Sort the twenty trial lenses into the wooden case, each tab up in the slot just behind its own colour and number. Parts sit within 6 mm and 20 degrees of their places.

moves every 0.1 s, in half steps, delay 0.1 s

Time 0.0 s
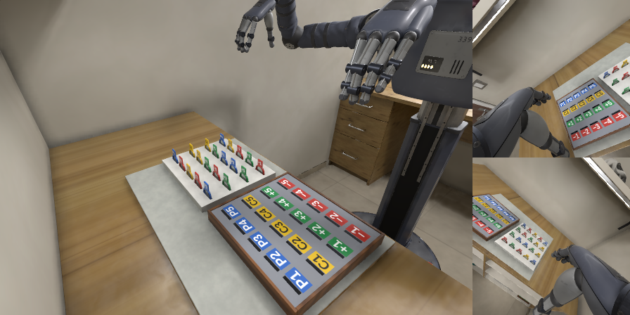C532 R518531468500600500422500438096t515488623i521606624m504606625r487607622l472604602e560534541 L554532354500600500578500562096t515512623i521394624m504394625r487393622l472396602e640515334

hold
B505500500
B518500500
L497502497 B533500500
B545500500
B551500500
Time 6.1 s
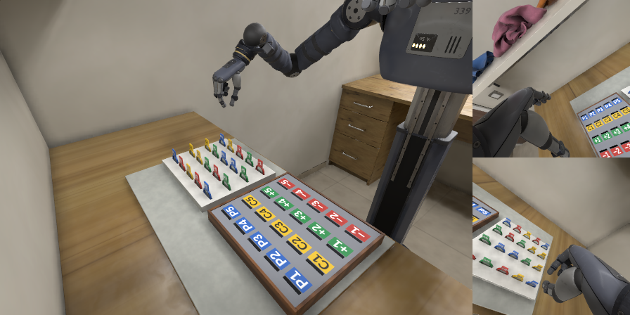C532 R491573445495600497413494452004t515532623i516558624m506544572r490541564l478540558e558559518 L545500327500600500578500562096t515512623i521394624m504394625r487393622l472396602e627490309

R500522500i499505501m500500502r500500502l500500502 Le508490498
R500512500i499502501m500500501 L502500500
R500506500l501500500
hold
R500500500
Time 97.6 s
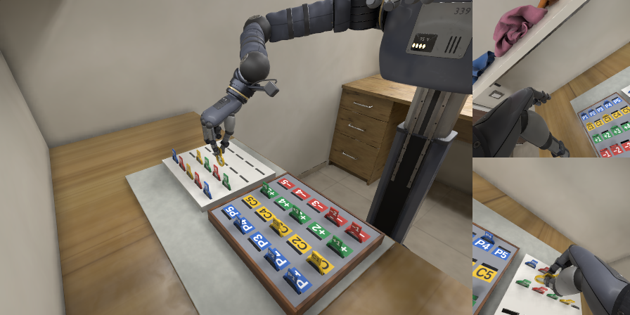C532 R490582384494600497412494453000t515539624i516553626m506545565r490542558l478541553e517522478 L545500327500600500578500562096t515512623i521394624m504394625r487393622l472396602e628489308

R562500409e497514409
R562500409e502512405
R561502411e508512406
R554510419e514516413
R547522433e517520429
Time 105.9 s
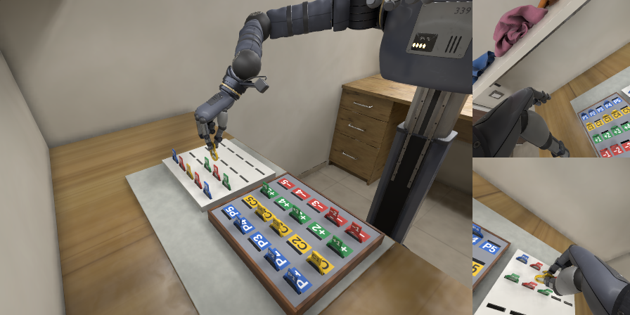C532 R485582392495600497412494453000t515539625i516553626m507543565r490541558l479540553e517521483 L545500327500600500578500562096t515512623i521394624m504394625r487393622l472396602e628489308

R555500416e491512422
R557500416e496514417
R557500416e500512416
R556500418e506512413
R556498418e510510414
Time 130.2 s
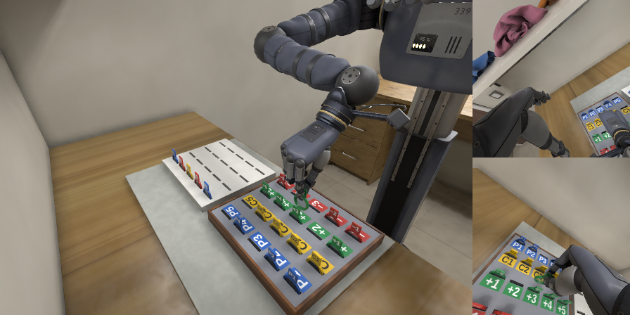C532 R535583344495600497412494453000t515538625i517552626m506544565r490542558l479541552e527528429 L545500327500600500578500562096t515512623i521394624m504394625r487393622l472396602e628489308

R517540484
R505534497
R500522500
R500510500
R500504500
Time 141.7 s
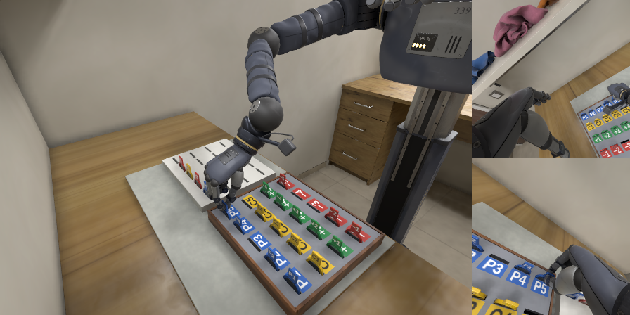C532 R491599356495600497412494453000t515540624i516555625m507545564r490542558l479541552e520528447 L545500327500600500578500562096t515512623i521394624m504394625r487393622l472396602e628489308

Rt501504499i501496499
R498500500t501500500i500499500
Rt500498500i500502500
R500498500t500497500i500503500
R500494500t500496500i500504500
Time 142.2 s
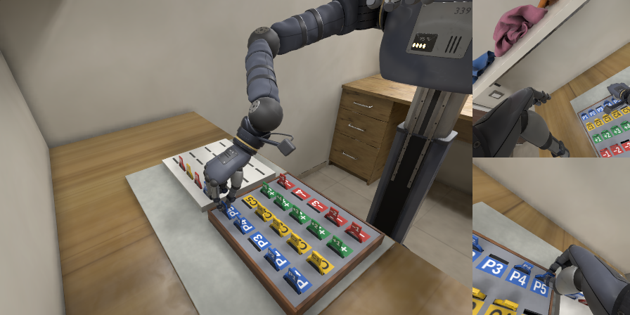C532 R491599356495600497412494453000t515539625i516556626m507545564r490542558l479541552e520528447 L545500327500600500578500562096t515512623i521394624m504394625r487393622l472396602e628489308

R500488500t500492500i499507500m500500502r500500502l500499502
R498472502i499505500m500499505r500500503l500500503
R494458510m500500504r500500504l500500503
R477458534m499499506r500500504l500500503
R460468562m499500505e484476557
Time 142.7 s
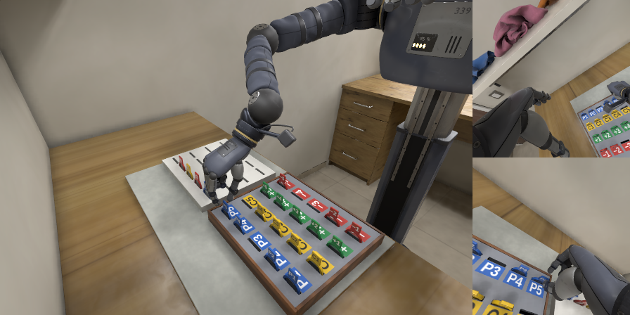C532 R490592358495600497412494453008t514531625i515563626m507544568r490541561l478541555e518524452 L545500327500600500578500562096t515512623i521394624m504394625r487393622l472396602e628489308

R446482581m500499504e485478573
R441492588500500500500m500500502r500500502l500500502e490484578
R442498590m500500502e496490577
R441498588m500500501e499488570
R443500588r500499501l500499501
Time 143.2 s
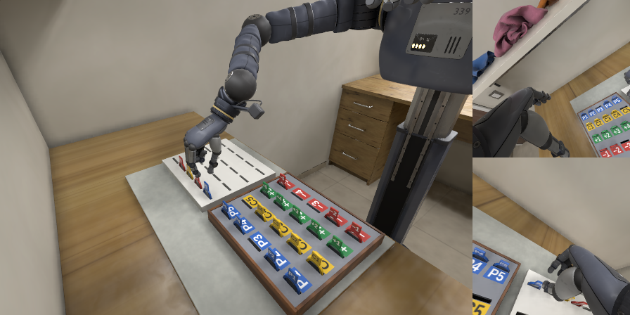C532 R475589381495600497412494453008t515530625i515563626m506543574r490541565l478541558e516520472 L545500327500600500578500562096t515512623i521394624m504394625r487393622l472396602e628489308

R441500588
R441504588r500499501
R443506586l501499501
R454514571e508494537
R466522552
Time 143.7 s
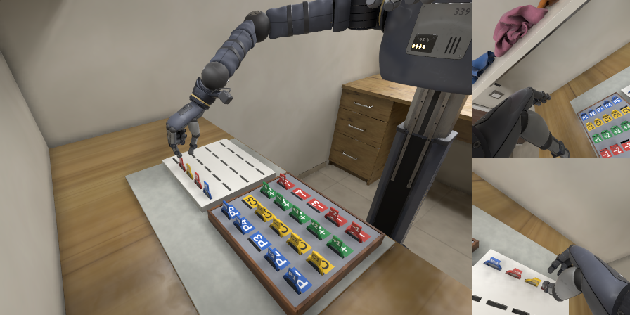C532 R459590405495600497412494453008t515530625i515563626m506543574r490540566l478539560e518518487 L545500327500600500578500562096t515512623i521394624m504394625r487393622l472396602e628489308

R481522527
R494520510
R498512500
R500506500
hold
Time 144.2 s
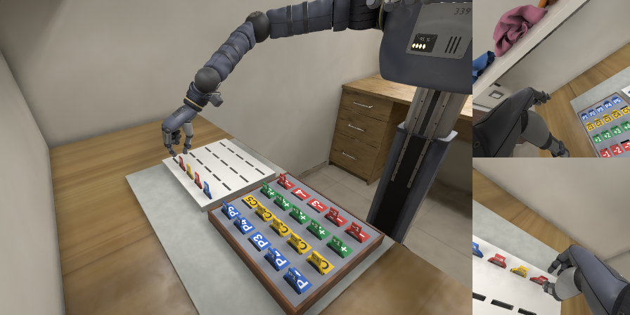C532 R455595410495600497412494453008t515530625i515563626m506543574r490540566l479539560e518520488 L545500327500600500578500562096t515512623i521394624m504394625r487393622l472396602e628489308

hold
hold
R502512498t500506500i500494500
R500524498
R500526500i501493500
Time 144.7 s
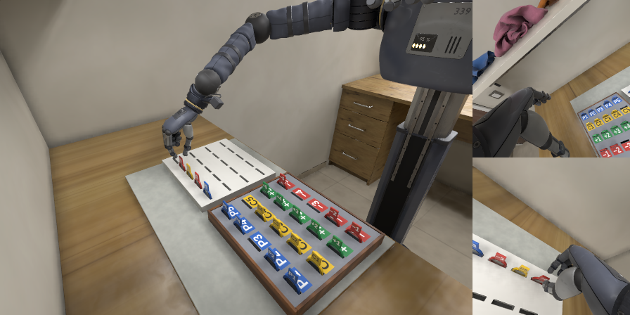C532 R456597410495600497412494453002t515534625i516559626m506543574r490540566l479539560e518521487 L545500327500600500578500562096t515512623i521394624m504394625r487393622l472396602e628489308

R500518500t500505500i501493500
R500512500t500505500i501494500
R500506500t500505500i500495499
Rt501502499i501495499
Rt501506497i501492497m500500499r500500498l500500498
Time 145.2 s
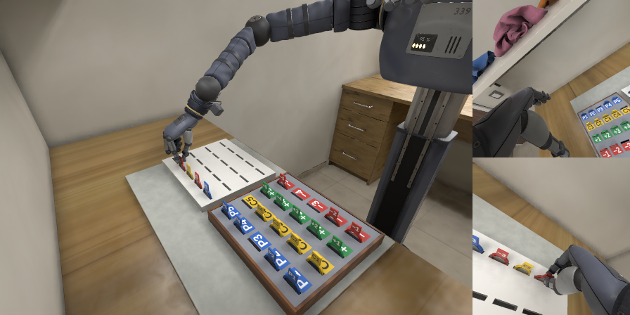C532 R455600410495600497412494453000t515538625i516554626m506543574r490540566l479539560e518522486 L545500327500600500578500562096t515512623i521394624m504394625r487393622l472396602e628489308

R500494500t501508497i502490497m500500497r500500497
R500482500t501510497l501500497
R500462500t501510497i501494498m500500497r500500497
R506444499m500500497r500500497l501501497
R526428488m500500497e499468516
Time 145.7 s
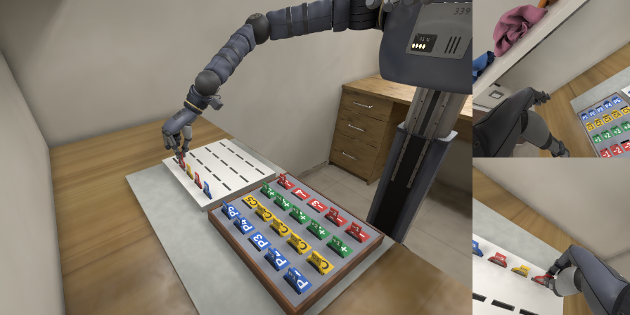C532 R456593410495600497412494453000t515537625i517551625m506543570r490540562l479539556e518520488 L545500327500600500578500562096t515512623i521394624m504394625r487393622l472396602e628489308

R550428477m500500497r500500497l500500498e499464515
R572450466m500500497l500500498e500478508
R589476456
R596492453m500501498r499501498
R598500452m500501498l500501499
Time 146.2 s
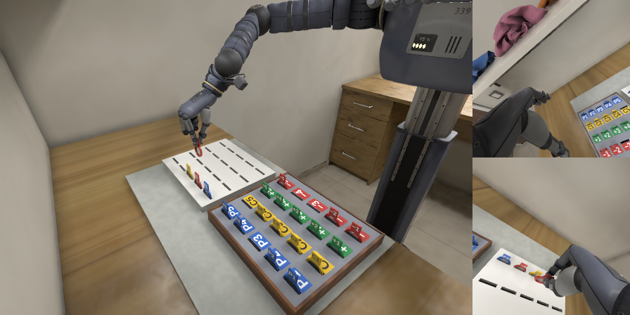C532 R476581400495600497412494453000t515537625i517551625m506544566r490540559l479540553e518515490 L545500327500600500578500562096t515512623i521394624m504394625r487393622l472396602e628489308

R596502453
R596500453
R598500452t502510497r500502499e491506457
R598500452e490504447
R596500453
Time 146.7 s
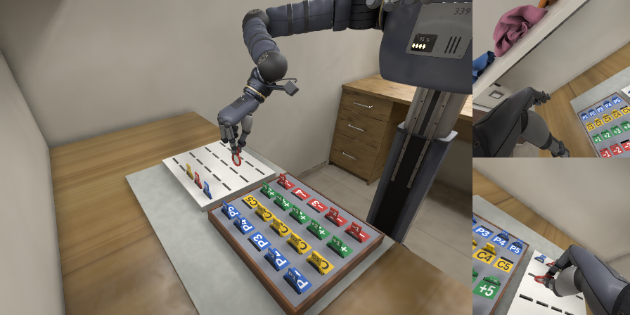C532 R503581387495600497412494453000t515537625i517551625m506545564r490542557l478541553e516518479 L545500327500600500578500562096t515512623i521394624m504394625r487393622l472396602e628489308

R596502453
R596500453
R595502455e503514420
R589512458
R574524463
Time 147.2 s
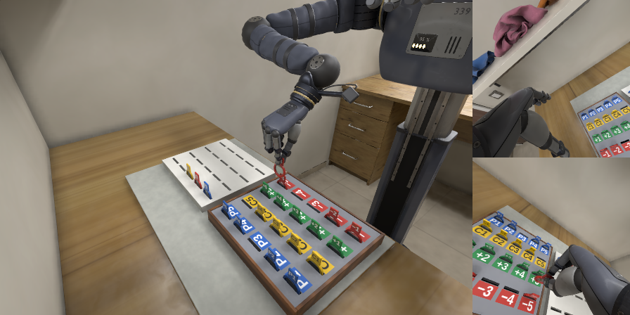C532 R529583374495600497412494453000t515537625i517551625m506545564r490542557l479541553e517523459 L545500327500600500578500562096t515512623i521394624m504394625r487393622l472396602e628489308

R546536478
R521540491
R506532499
R502522500
R500512500
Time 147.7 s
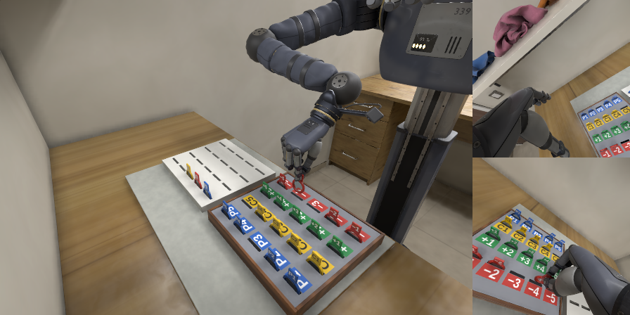C532 R535591371495600497412494453000t515537625i517551625m506545564r490542557l479541553e519530453 L545500327500600500578500562096t515512623i521394624m504394625r487393622l472396602e628489308

R500506500
hold
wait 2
R500502500
R500506500t502511497i501495499e501498496
R502510500e501498496
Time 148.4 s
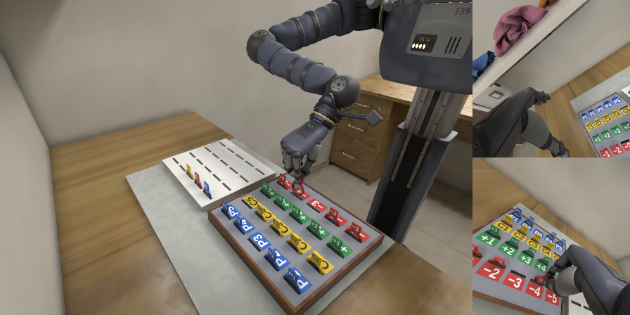C532 R535593371495600497412494453000t515537625i517551625m506545564r490542557l479541553e519530452 L545500327500600500578500562096t515512623i521394624m504394625r487393622l472396602e628489308

R502510500
R500510502i501492497
R500510502
R500512500500502500500
R500512500
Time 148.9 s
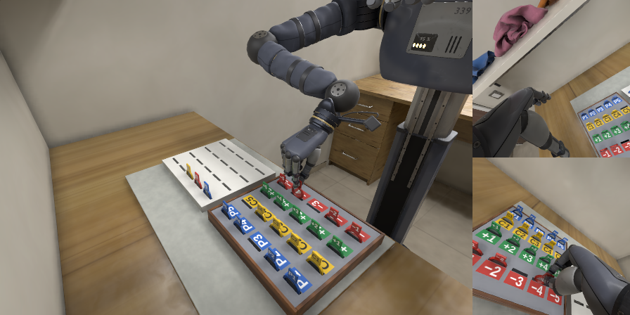C532 R536595371495600497412494453000t515539624i516553626m506545564r490542557l479541553e520531452 L545500327500600500578500562096t515512623i521394624m504394625r487393622l472396602e628489308

R500510500
R500510500
R500510500
hold
hold
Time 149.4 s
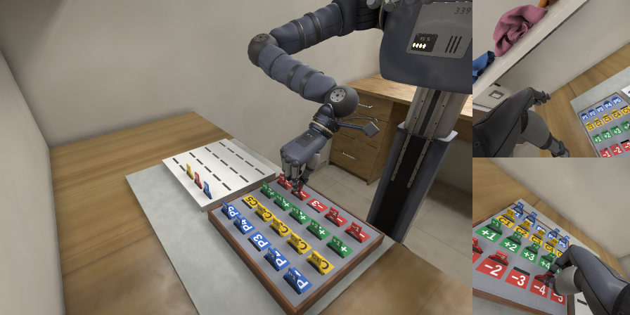C532 R535598371495600497411494454000t515539624i516553626m506545564r490542557l479541553e520533452 L545500327500600500578500562096t515512623i521394624m504394625r487393622l472396602e628489308

Rt501508497
R502500502t501504499i501496499
Rt500499500i500501500
Rt500498500i500502500
Rt500497500i499503500
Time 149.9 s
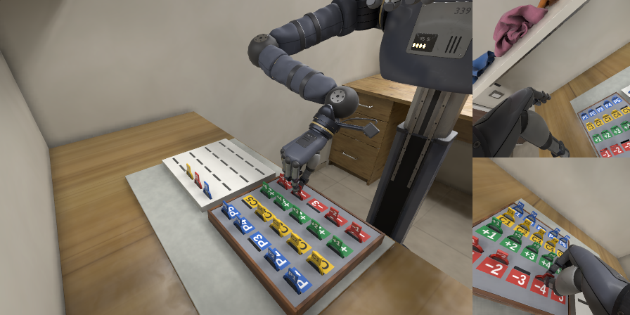C532 R536598371495600497412494454000t515538625i516555626m506545564r490542557l479541553e520533452 L545500327500600500578500562096t515512623i521394624m504394625r487393622l472396602e628489308

R498496500t500496500i499504500
R498490500t500492500i499509500m500500502r500500502l500500502
R496472501t500494500i499507499m500498504r500499504
R489458505m500498505r500499503l501497503
R460458515m500500503l501498503e484462530
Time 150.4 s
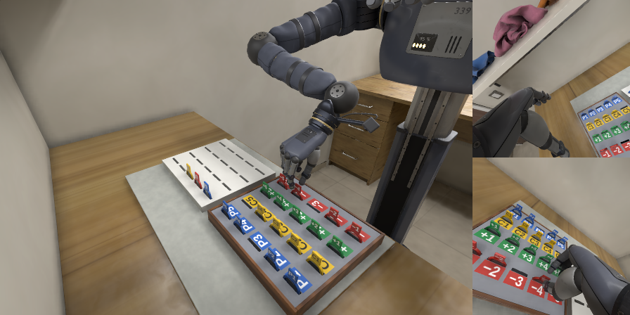C532 R534593371495600497411494454008t515530624i515563625m507543568r490541560l478540555e519530454 L545500327500600500578500562096t515512623i521394624m504394625r487393622l472396602e628489308

R430470527m500500502r500500502l501499503
R410484536m500499503r500500502l500500502
R400494540m500499503r500500502l500500502
R398498541m500500502r500500502l500500502
R400498538m500501502r500500502e498478558
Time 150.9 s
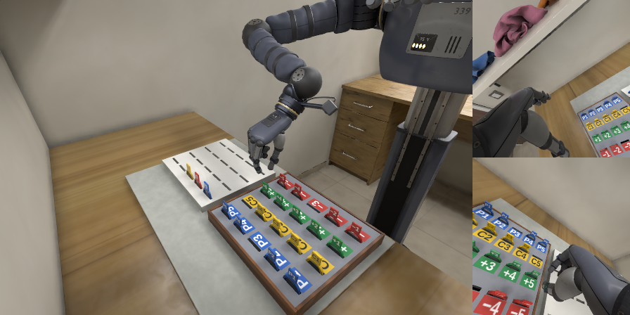C532 R510589381495600497412494454008t515530624i515564625m507542572r490541563l479539558e516523471 L545500327500600500578500562096t515512623i521394624m504394625r487393622l472396602e628489308

R402500538r500500502e500478549
R400500538e503486540
R400500538m499501501r500499501e503490534
R400500540500498500500r500499501e502486530
R400500540
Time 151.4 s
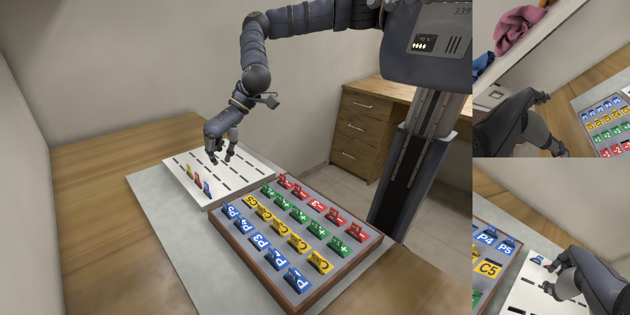C532 R483589391496600497412495453009t515530624i515564625m506543574r490541566l479539559e517518482 L545500327500600500578500562096t515512623i521394624m504394625r487393622l472396602e628489308

R402504538
R420514530
R442522523
R468522513
R489518505
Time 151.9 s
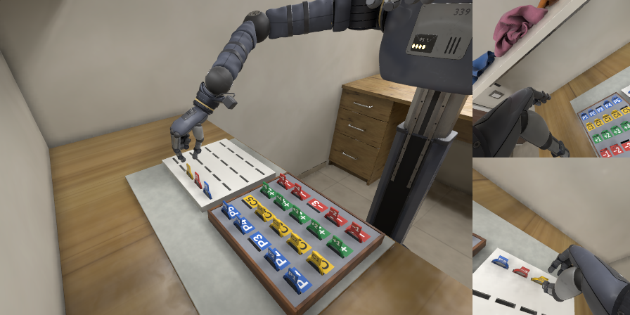C532 R463593399496600497412495453009t515530624i515564625m506544574r490540566l479539559e517519482 L545500327500600500578500562096t515512623i521394624m504394625r487393622l472396602e628489308

R500514500
R502508500
hold
hold
R502512500t500505500i500497500
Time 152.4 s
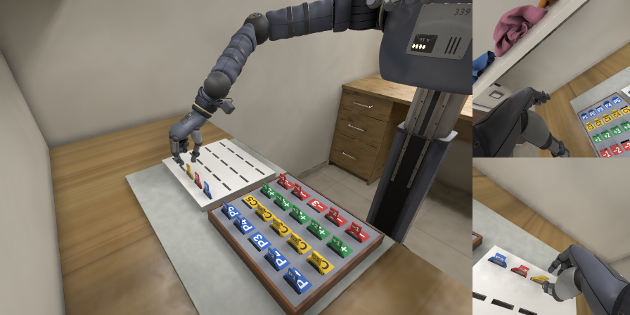C532 R463595399495600497412494453009t515530624i515564625m506544574r490540566l479539559e517520482 L545500327500600500578500562096t515512623i521394624m504394625r487393622l472396602e628489308

R502522498i500496500
R500524498t500505500i500496500
R500518500t500505500i500495500
R500512502t500505500i501496500
R500506500t500505500i501495500
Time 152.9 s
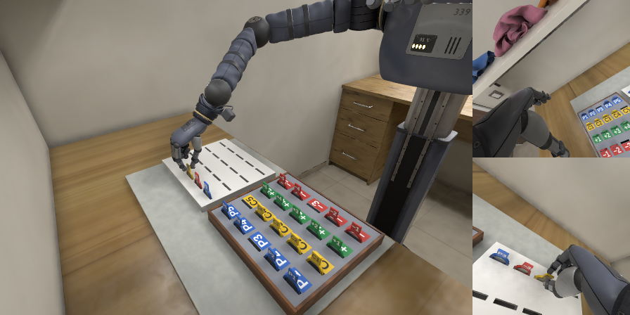C532 R463600399495600497412495453000t515537625i516558625m506544574r490540566l479539559e517523481 L545500327500600500578500562096t515512623i521394624m504394625r487393622l472396602e628489308

Rt500505500i501495500
R502498500t500505500i500495500
R500492500t500504499i500497499e498488498
R500482500t501508497i501493497m501500497r500500498l500501498
R500462500r500500497l501500497
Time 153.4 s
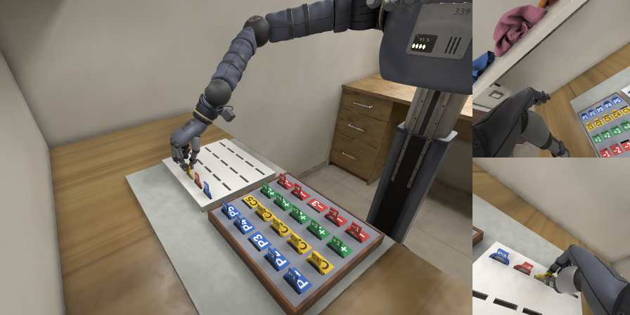C532 R463599399495600497412494453000t515540625i516555626m506544574r490540565l479539559e517521481 L545500327500600500578500562096t515512623i521394624m504394625r487393622l472396602e628489308

R505446497t501509497i502491497m500500497l501500497
R521430483m500500497r500500497l501501498
R542428466m500500497r500500497l500500498
R560450448
R574476435m500500497r500500497l500500498e494494462
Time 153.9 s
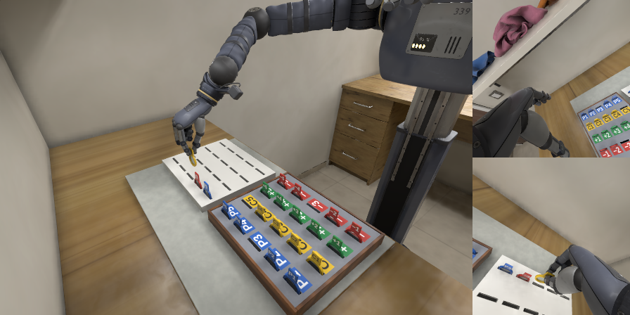C532 R471582392495600497412494453000t515541625i517555626m506544569r490540561l479539555e516516481 L545500327500600500578500562096t515512623i521394624m504394625r487393622l472396602e628489308

R581494431500500500500e493500450
R581498431e494502446
R583502431m500501498r500501499l500501499e497508439
R581500431e500512434
R574512437e503514438
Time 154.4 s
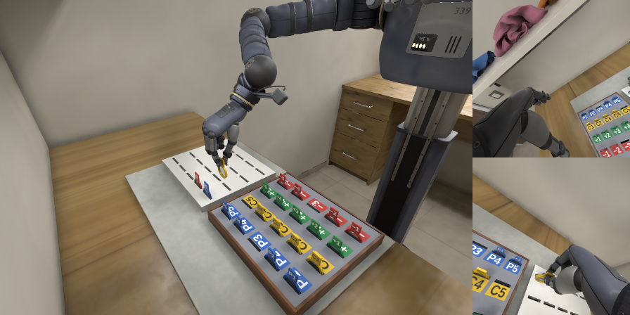C532 R494582373495600497412494453000t515541625i517555626m506545565r490541559l478540553e515517465 L545500327500600500578500562096t515512623i521394624m504394625r487393622l472396602e628489308

R562526448m500500499r499501499l500501499e506518441
R538536467
R517540486
R505532497
R502522502
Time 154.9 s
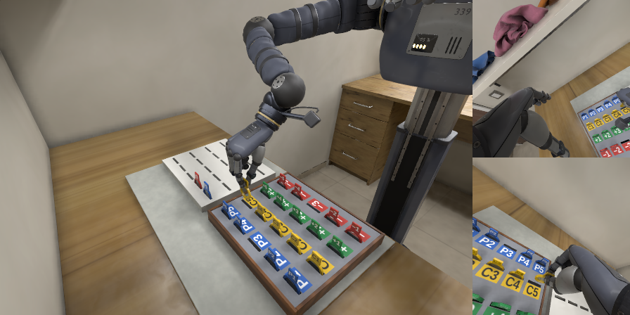C532 R503591365495600497412494453000t515541625i517555626m506545564r490542558l478541552e517523456 L545500327500600500578500562096t515512623i521394624m504394625r487393622l472396602e628489308

R500510500
R500506500
hold
hold
hold
hold
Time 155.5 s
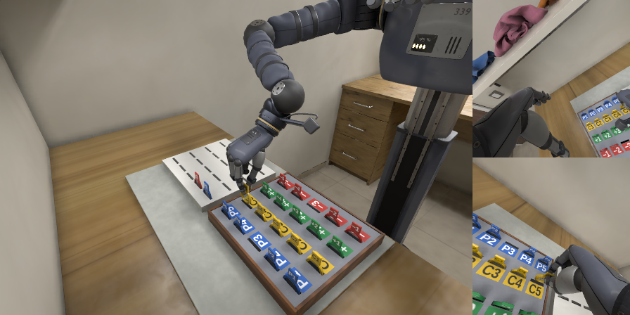C532 R503592365495600497412494453000t515541625i517555626m506545564r490542558l478541552e517524456 L545500327500600500578500562096t515512623i521394624m504394625r487393622l472396602e628489308

R502502502
R502506502500502500500
R502510502
R502510500
R500510500
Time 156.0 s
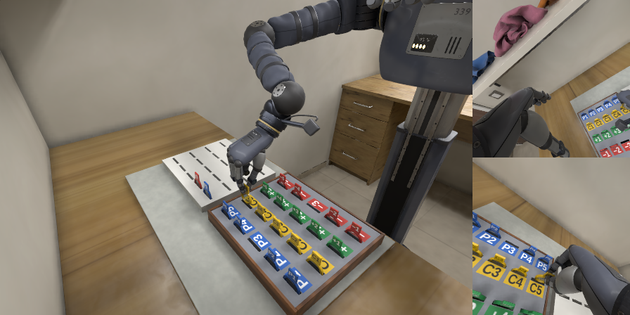C532 R504594365495600497411494454000t515541625i517555626m506545564r490542558l478541552e517525455 L545500327500600500578500562096t515512623i521394624m504394625r487393622l472396602e628489308

R500510500500502500500
R500510502t502509497
R500510502
R500510500
R500510500
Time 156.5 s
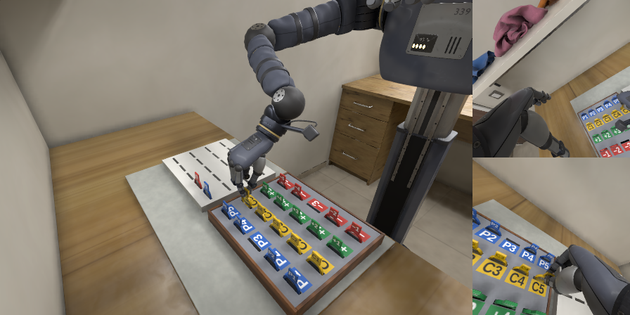C532 R504597365495600497411494455000t515541625i517555626m506545564r490542558l478541552e518527455 L545500327500600500578500562096t515512623i521394624m504394625r487393622l472396602e628489308

R500510500
R500510500
hold
hold
R502500500
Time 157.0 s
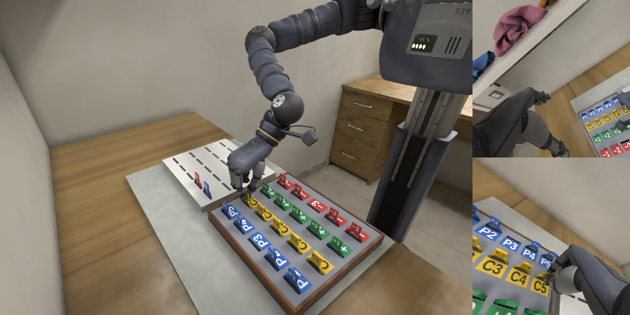C532 R503599365495600497411494455000t515541625i517555626m506545564r490542558l478541552e518528455 L545500327500600500578500562096t515512623i521394624m504394625r487393622l472396602e628489308

hold
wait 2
R500500500t501504499i500496499
R498500498t500499500i500499500
Rt500498500i500501500
R500498500t500497500i500503500
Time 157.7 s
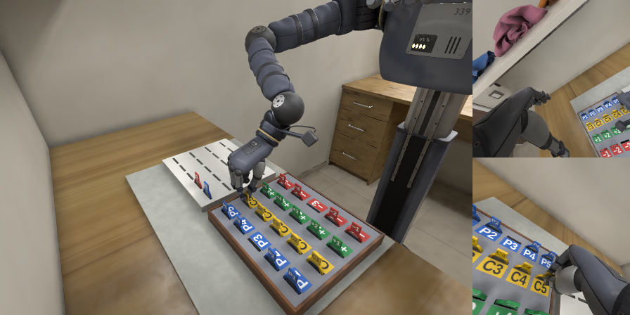C532 R503599365495600497411494455000t515539625i517556626m506545564r490542558l478541552e518528455 L545500327500600500578500562096t515512623i521394624m504394625r487393622l472396602e628489308

R500496500t500497500i500504500
R498490500t500492500i499508500m500500502r500500502l500500502e498488498
R498472502i499506500m500499505r500499504l500499504
R493456506m500500504
R468458523500498500500m500499506r500500504l501498503
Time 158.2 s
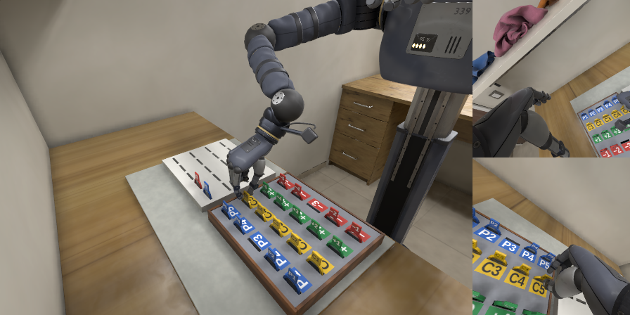C532 R503595365495600497411494455007t515532625i516563626m506544568r490541560l478541555e517524456 L545500327500600500578500562096t515512623i521394624m504394625r487393622l472396602e628489308

R440468544m500500505r500501503l501499503
R424482555m500499504r500500502l501499503e492476559
R415494559m500500502r500500502e495480554
R413500560m500500501e499488551
R419506559l500500501e502496545
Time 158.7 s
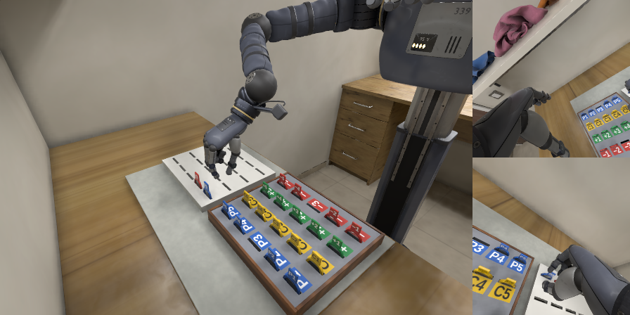C532 R485589378495600497411494454008t515530625i516564626m507543573r490541565l479539559e516519470 L545500327500600500578500562096t515512623i521394624m504394625r487393622l472396602e628489308

R433514549500498500500r500499501e503502534
R451522537e502504520
R472522520
R491518506
R500512500
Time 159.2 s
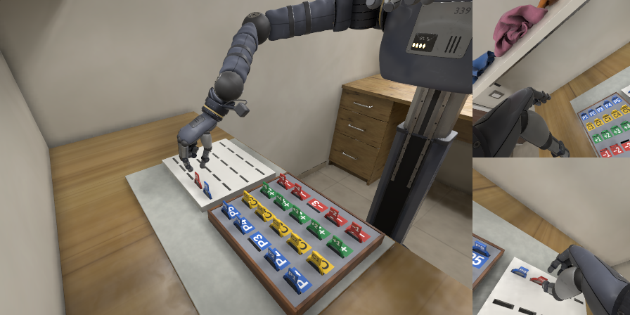C532 R471593388495600497412495453008t515530625i516564626m507544574r490540566l478539560e516520475 L545500327500600500578500562096t515512623i521394624m504394625r487393622l472396602e628489308

R502506498
hold
hold
hold
R500512500t500506500i500493500
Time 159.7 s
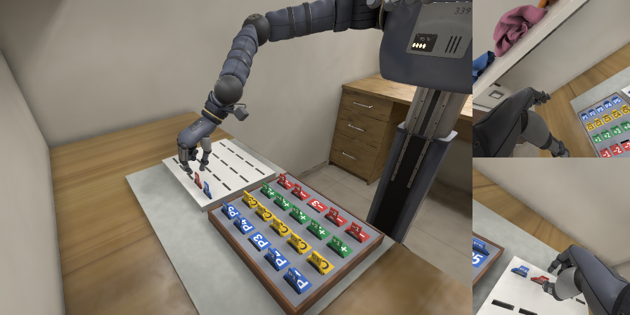C532 R471595388495600497412494453008t515530625i516564626m507544574r490540566l478539560e516521474 L545500327500600500578500562096t515512623i521394624m504394625r487393622l472396602e628489308

R500524498
R500524498t500506500i500492500
R498518500t500506499i501492499
R500512500t500505499i501493499
R500506500t500505500
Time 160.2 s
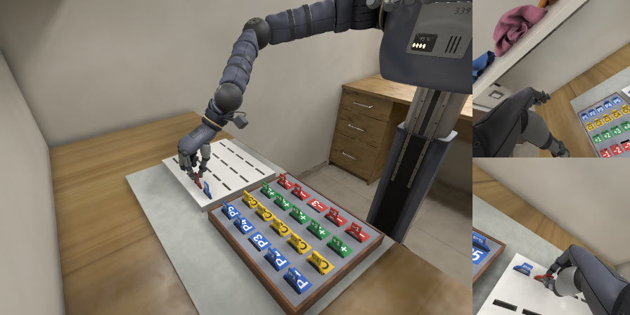C532 R470600388495600497412494453000t515538624i516554626m507544574r490540566l478539560e517524473 L545500327500600500578500562096t515512623i521394624m504394625r487393622l472396602e628489308

Rt500503499i501496499
Rt501507497i502492497m500500497r500500497l501500498
R500492500i501492497
R500482500t501509497i501491497m500500497r500500497l501500497
R500462500m500500497r500500497l501500497
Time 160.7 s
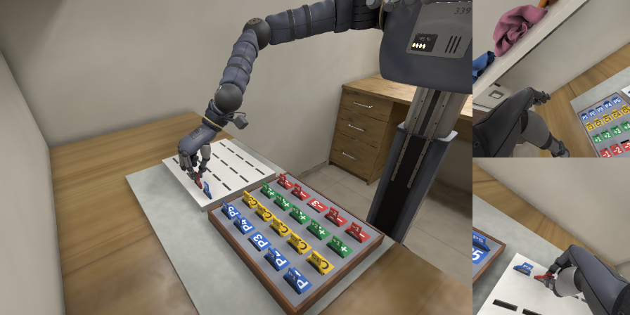C532 R470599388495600497412494453000t515538624i516553626m507544571r490540563l479539557e516523473 L545500327500600500578500562096t515512623i521394624m504394625r487393622l472396602e628489308

R506444499m500500497
R527430492m500500497r500500497l500500498e494462511
R553428480m500500497r500501497l500500498
R578450471
R594476463t502509498m500501498l500501498
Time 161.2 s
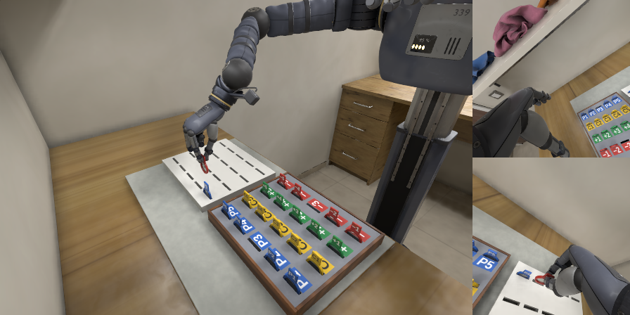C532 R481582384495600497412494453000t515538624i516553626m507544566r490541559l479539554e515516475 L545500327500600500578500562096t515512623i521394624m504394625r487393622l472396602e628489309

R600494460
R600500460m500501498r500501499e499506457
R602500461e500506453
R602500461e502510444
R602502461e505514438
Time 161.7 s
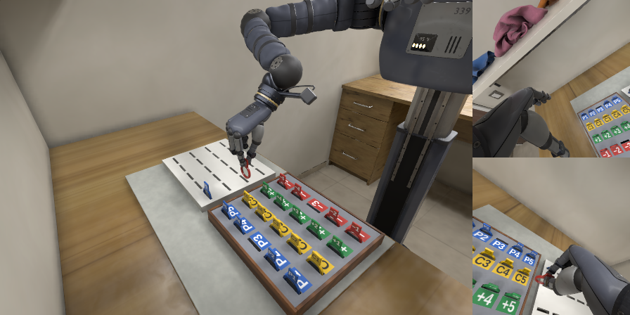C532 R509582373495600497412494453000t515539625i516553626m507545564r490542558l478540553e515518464 L545500327500600500578500562096t515512623i521394624m504394625r487393622l472396602e628489308

R602502461e508514433
R602500461e513512426
R598502462
R591512466
R578524471
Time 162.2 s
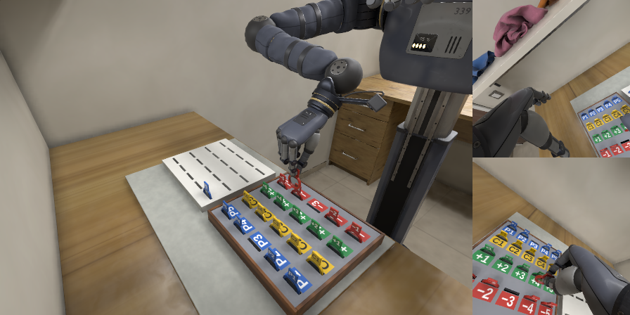C532 R536583363495600497412494453000t515539625i516553626m507545564r490542558l478540553e519523445 L545500327500600500578500562096t515512623i521394624m504394625r487393622l472396602e628489308

R549534481
R521540491e512518479
R506534499
R500522500
R500512500
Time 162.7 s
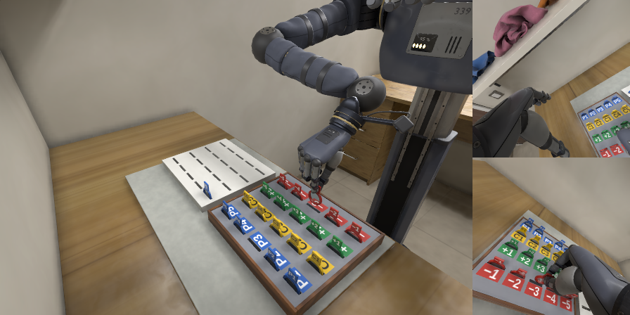C532 R543592360495600497412494453000t515539625i516553626m507545564r490542558l478540553e522528439 L545500327500600500578500562096t515512623i521394624m504394625r487393622l472396602e628489308

R500506500
hold
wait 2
R500500500
R500506500
R502510500
